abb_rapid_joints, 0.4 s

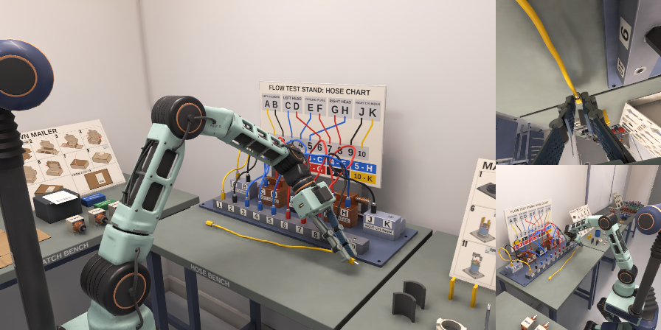R joints 1 27 -8 96 -45 63 -70, 512 -254 53, -6 -67 -74, 100 -9 0, 14. Torso joints 138. Base. Camera -340 -709 572, 71 64 -29, 66 -75 -4
MoveAbsJ [1.3,26.5,-8.0,96.4,-44.8,62.9,-70.1], vmax, fine, tool0;
g_MoveTo 14.4;
Set_torso [137.7];
Set_base [0.0,0.0,0.0];

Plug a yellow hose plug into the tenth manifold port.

MoveAbsJ [18.0,32.5,-3.3,68.1,-11.5,80.7,-80.9], vmax, fine, tool0;
g_MoveTo 0.0;
Set_base [0.0,-0.1,0.0];
